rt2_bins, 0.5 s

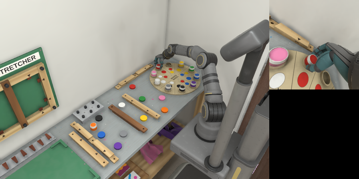R 607 -257 28, 4 6 -100, 96 -27 2, 35, tips 12 15 105, 18 62 105, 3 62 105. Base. Camera -224 878 1019, 52 -55 -65, -74 -68 -1

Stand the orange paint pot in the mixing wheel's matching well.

0 128 128 128 128 128 128 112 129 125 128 128 131 128 129 132 128 128 128 128
